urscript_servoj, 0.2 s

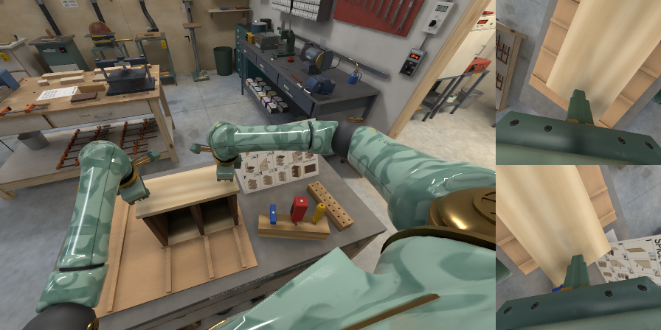R joints 66 39 -80 101 83 -100 31, 495 -192 1153, 33 -7 -94, 83 -45 32, 0. L joints 40 -6 -24 79 49 -122 -19, 547 56 1158, 32 -9 -94, -95 -5 -32, 0. Torso joints 587. Base. Head -30 45. Camera 85 -41 1628, 61 -35 -71, -50 -87 0
servoj([1.1589, 0.6779, -1.3942, 1.7685, 1.4427, -1.7477, 0.5388]) # right
rq_move(255) # right
servoj([0.6961, -0.1116, -0.4189, 1.3843, 0.8608, -2.1291, -0.3360]) # left
rq_move(255) # left
set_torso([0.587])
set_base([0.000, 0.000, 0.0000])
set_head([-0.5247, 0.7857])

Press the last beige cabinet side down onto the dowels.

servoj([1.1589, 0.6783, -1.3943, 1.7694, 1.4429, -1.7482, 0.5396]) # right
servoj([0.6931, -0.1096, -0.4212, 1.3875, 0.8582, -2.1260, -0.3361]) # left
set_base([0.000, 0.000, -0.0002])
set_head([-0.5219, 0.7853])
